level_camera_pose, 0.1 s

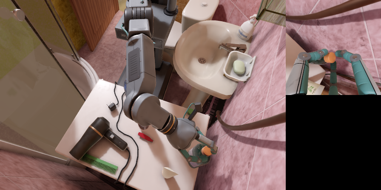R 190 532 94, 79 50 -35, -12 -43 -89, 28, tips 0 -25 146, 12 7 147, -22 13 147. Camera 741, -2 88 48, 100 2 0
R547633273579550465488457411028t500500500i500500500m500500500

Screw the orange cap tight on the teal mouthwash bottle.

R547633273579550465488457411025i496497500m501500500
